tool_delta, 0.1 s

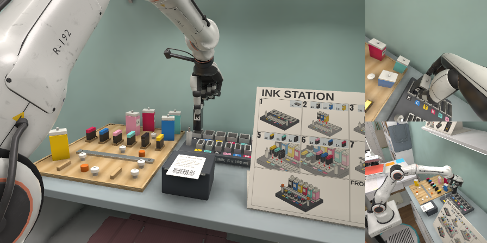R 70 211 893, 0 100 0, 25 0 97, 27, tips 21 33 176, 22 99 178, 9 64 89, -14 61 79, -31 60 72. Base. Camera 347, 1 28 96, 100 -2 0

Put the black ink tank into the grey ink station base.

R498502506499503500484t501511498i501490498m500500500r500500500l501499501 B500500500
